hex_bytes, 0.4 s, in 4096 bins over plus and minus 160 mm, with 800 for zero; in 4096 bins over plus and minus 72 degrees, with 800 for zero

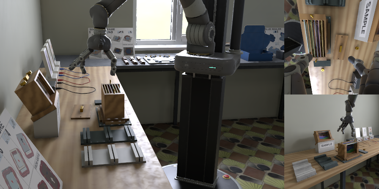R -209 371 1603, -7 100 -1, -99 -7 -15, 114, tips 0 -73 176, 30 124 157, 0 64 178, -30 124 157. Base. Camera 596, 0 29 96, 100 -2 0

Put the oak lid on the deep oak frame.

672B219EF8237FB82672B80087E802800800800800745800800800800800800800
